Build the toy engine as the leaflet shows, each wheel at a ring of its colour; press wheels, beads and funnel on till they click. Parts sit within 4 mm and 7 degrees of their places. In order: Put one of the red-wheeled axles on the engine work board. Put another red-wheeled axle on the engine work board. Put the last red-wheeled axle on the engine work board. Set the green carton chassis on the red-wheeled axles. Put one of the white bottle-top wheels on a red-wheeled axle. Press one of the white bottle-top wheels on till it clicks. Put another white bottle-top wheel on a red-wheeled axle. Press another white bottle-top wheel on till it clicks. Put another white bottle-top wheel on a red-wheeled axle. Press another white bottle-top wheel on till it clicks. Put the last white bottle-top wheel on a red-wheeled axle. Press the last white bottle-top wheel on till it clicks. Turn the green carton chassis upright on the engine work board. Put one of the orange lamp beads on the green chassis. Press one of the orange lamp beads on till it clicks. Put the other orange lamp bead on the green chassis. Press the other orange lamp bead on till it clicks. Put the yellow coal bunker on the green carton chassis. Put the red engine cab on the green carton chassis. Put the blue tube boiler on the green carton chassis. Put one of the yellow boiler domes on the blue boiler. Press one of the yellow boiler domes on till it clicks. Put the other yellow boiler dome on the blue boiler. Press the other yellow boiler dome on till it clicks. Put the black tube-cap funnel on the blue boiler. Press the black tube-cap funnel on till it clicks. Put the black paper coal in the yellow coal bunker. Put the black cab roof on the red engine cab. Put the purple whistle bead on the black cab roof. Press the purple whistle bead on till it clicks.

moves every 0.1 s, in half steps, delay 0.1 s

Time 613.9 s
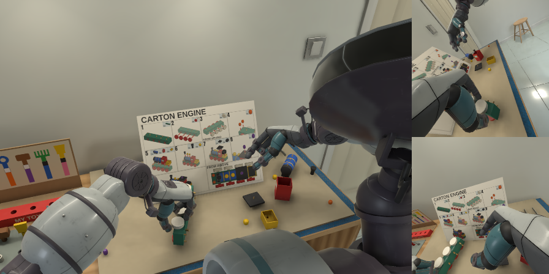C535 R539657446430566473483521596034t522520654i521595655m509555592e694622413 L481686408500600502423501436025t521474653i522411655m509446593e403650297

Li500501500
Lt500497501i500505500
Lt500496501
Lt500496500i500505500
Lt500495500i501506500
Lt500498499i500502499
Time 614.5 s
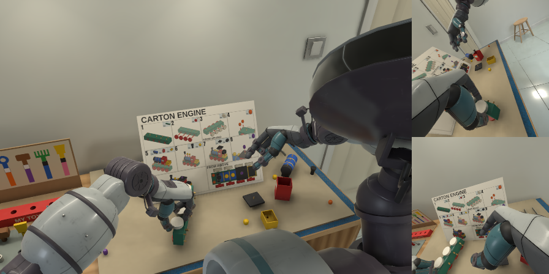C535 R539657446430566473483521596034t522520654i521595655m509555592e694622413 L481686408500600502423501436020t521471653i522415655m509446593e403650297

Lt501495499i501505499m500500499
Lt501492498i501507498m500501496
hold
Lm500500496
